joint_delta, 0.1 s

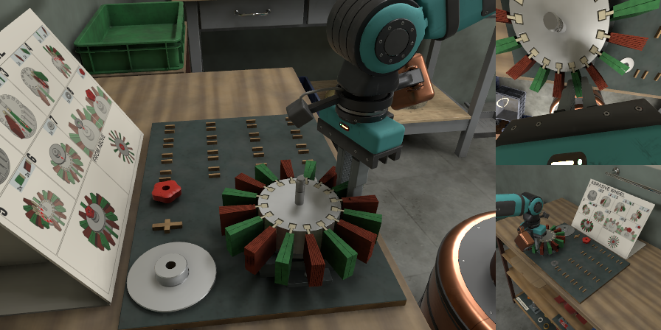R joints -18 1 108 0 71 168, 621 178 76, 0 0 -100, 49 -87 0, 13. Camera 755 647 441, 2 -82 -57, -100 -1 -1

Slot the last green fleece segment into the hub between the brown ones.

R500500500500500500510
